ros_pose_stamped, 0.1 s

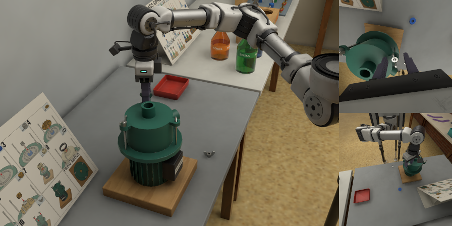R 724 72 265, 1 0 -100, 38 -93 1, 44. Base. Camera 296 898 845, 33 -75 -57, -92 -39 -1
pose: {position: {x: 0.7237, y: 0.0716, z: 0.2651}, orientation: {x: 0.981, y: 0.192, z: 0.006, w: 0.003}}
gripper: {position: 0.0437}
base: {forward: 0.0000, left: 0.0000, turn_left: 0.000}

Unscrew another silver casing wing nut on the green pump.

pose: {position: {x: 0.7145, y: 0.0595, z: 0.2651}, orientation: {x: 0.981, y: 0.192, z: 0.006, w: 0.003}}
